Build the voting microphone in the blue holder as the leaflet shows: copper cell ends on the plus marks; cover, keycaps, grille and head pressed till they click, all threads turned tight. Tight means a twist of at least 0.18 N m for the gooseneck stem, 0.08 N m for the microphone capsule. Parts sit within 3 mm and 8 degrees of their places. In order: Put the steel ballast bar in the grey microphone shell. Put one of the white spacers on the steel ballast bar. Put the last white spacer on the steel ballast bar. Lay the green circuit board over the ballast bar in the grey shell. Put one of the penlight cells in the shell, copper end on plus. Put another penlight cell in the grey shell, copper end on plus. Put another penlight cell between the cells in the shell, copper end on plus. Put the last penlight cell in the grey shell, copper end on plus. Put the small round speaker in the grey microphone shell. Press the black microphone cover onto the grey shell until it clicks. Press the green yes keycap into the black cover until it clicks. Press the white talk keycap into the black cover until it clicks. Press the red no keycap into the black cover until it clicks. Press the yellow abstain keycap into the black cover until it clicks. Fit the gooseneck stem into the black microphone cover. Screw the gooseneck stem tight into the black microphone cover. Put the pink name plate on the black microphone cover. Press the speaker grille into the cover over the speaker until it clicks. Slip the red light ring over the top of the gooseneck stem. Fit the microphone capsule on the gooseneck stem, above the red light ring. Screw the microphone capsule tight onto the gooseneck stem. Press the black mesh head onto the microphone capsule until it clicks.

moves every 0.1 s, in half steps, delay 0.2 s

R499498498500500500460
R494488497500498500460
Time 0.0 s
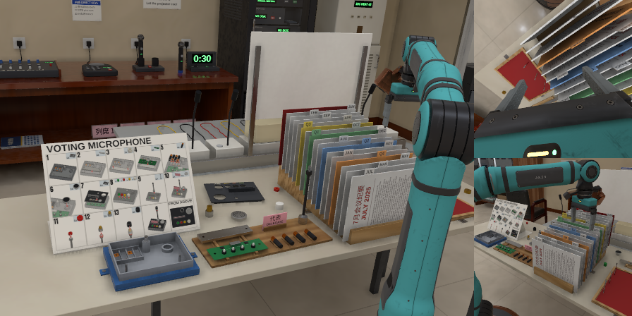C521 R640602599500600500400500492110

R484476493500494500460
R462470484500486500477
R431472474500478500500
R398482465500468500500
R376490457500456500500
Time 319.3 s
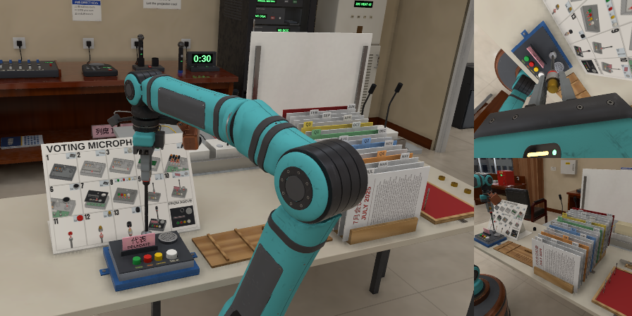C521 R452625525500600500505500600024

R500498496500580500500
R501498497500558500500
hold
hold
hold
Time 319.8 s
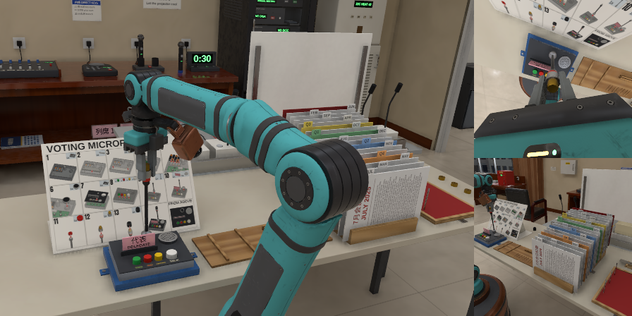C521 R452625524500600500557499582025

R499498498500502500510
R499498498500502500509
hold
hold
R501498497500494500500
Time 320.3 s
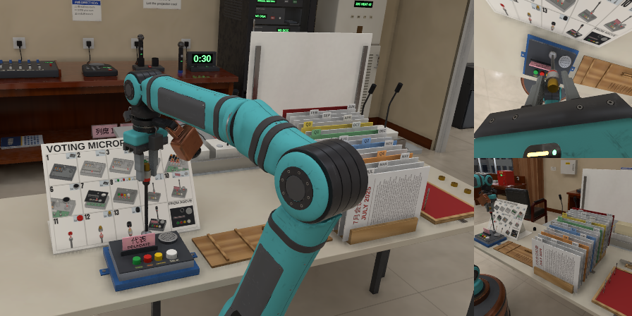C521 R452625524501600500559500581033

R501498497500460500500
R501498497500416500500
R500498500500386500500
R500498500500378500500
R499500498500392500500
R501500497501410502500
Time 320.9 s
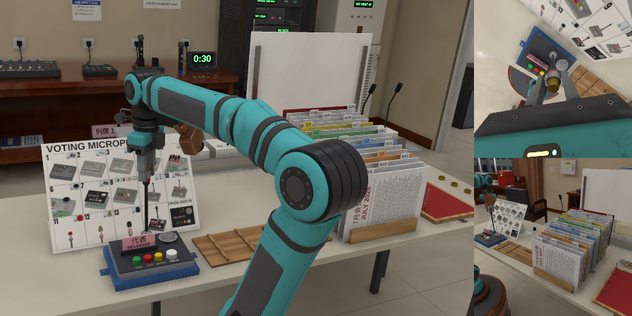C521 R452625524500600500520500598033

R501498497501444502500
hold
R499498498502494499500
hold
hold
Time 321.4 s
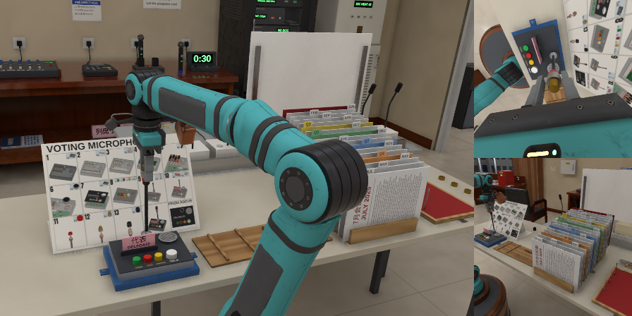C521 R452625524500600500459500591033

R501498497500502500467
hold
R501498497500500500500
hold
R501498497500504500500
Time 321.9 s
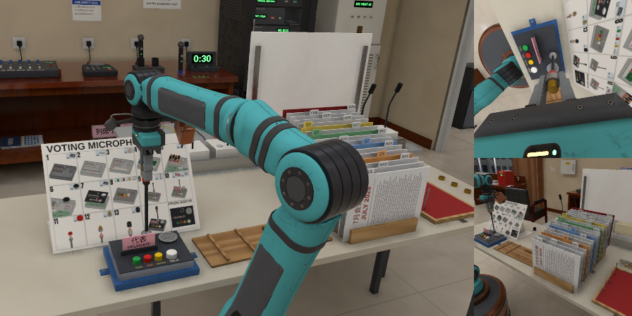C521 R452625525500600501460499591024

R501498497500526500500
R501498497500554500500
R503498496500576500500
R503498496500584500500
R503498496500584500500
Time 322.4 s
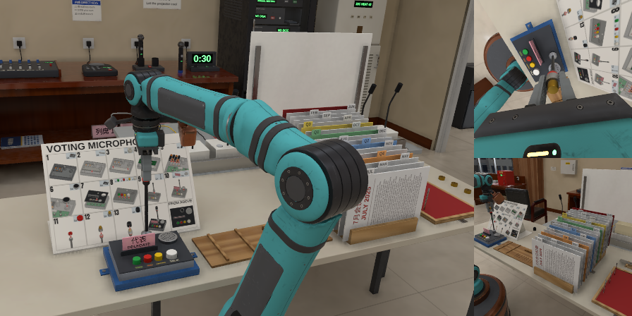C521 R452625525500600501478499598025

R501498497500584500500
R501498497500584500500
R501498497500580500500
R501498497500556500500
R499498498500530500500
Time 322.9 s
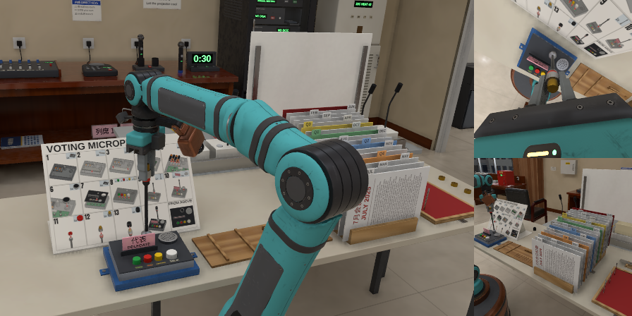C521 R452625525500600500543499590025

hold
R499498498
hold
R499498498501500502510
R499498498501500502509
hold
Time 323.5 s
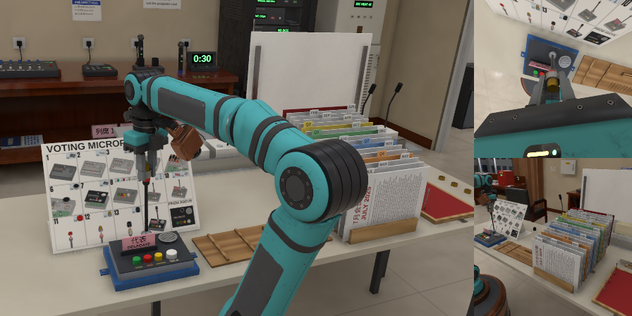C521 R452625524501600500559499581024

hold
R501498497500496500500
R501498497500460500500
R501498497500416500500
R500500500500386500500
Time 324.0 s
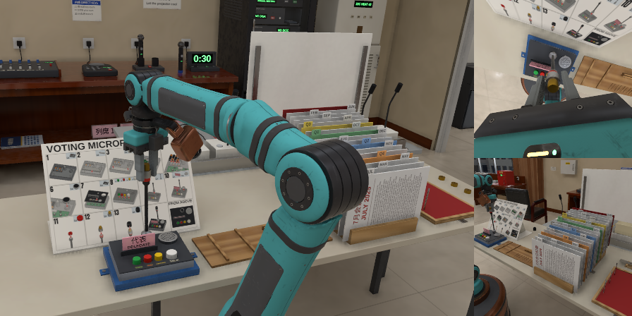C521 R452625524500600501559500581033

R500500500502378499500
R499498498502390499500
R501498497502410499500
R501498497500444500500
R501498497500474500500
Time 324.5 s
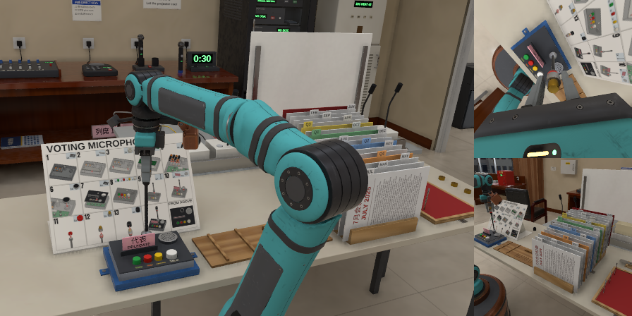C521 R452625525500600500483500599033

hold
hold
hold
R500498500500500500467
hold
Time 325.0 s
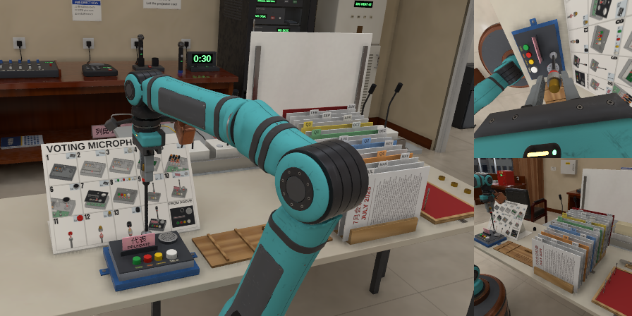C521 R452625524500600500459500591033

hold
hold
R501498497502514499500
R501498497502542499500
R501498497501566502500
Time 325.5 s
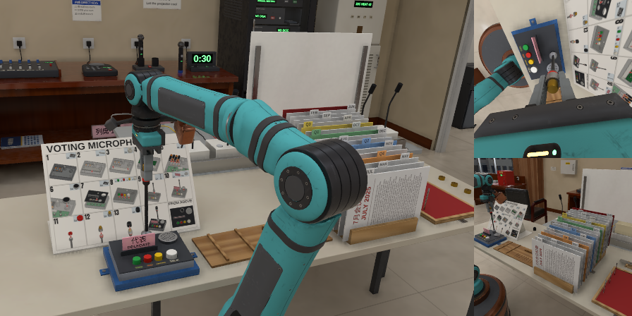C521 R452625525500600500459500591024

R503498496501580502500
R502498495500584500500
R502498495500584500500
R501500497500584500500
R501500497500584500500
